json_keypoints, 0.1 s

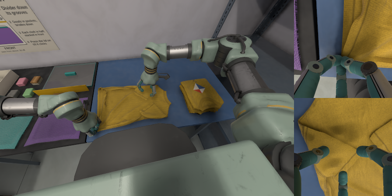R 497 -106 53, 1 6 -100, -73 69 3, 55, tips 0 -35 146, 30 18 146, -31 18 146. L 331 203 16, 1 0 -100, 54 -84 0, 0, tips 0 2 146, 6 -5 148, -4 -6 147. Base. Head -12 54. Camera 97 -14 551, 57 -12 -82, -20 -98 0
{"right": {"points": [495.7, -112.3, 172.4, 523.7, -131.2, 51.4, 469.4, -80.1, 53.9], "thumb": [0.0, -35.5, 146.2], "index": [30.3, 17.5, 146.2], "middle": [-30.7, 17.7, 146.0]}, "left": {"points": [329.7, 203.4, 136.3, 336.2, 195.0, 16.3, 325.4, 211.9, 16.2], "thumb": [0.0, 2.2, 146.0], "index": [6.0, -5.3, 147.6], "middle": [-4.3, -6.4, 147.0]}, "base": [0.0, 0.0, 0.000], "head": [-0.202, 0.950]}

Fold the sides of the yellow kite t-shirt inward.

{"right": {"points": [504.5, -92.0, 168.2, 529.2, -113.7, 47.6, 480.3, -63.3, 49.0], "thumb": [0.0, -34.3, 146.3], "index": [28.6, 16.1, 146.3], "middle": [-29.0, 16.9, 146.1]}, "left": {"points": [329.4, 203.7, 134.1, 346.8, 178.0, 14.2, 313.5, 229.9, 14.0], "thumb": [0.0, -23.5, 127.7], "index": [-27.4, 15.4, 117.2], "middle": [27.3, 15.3, 116.9]}, "head": [-0.204, 0.950]}
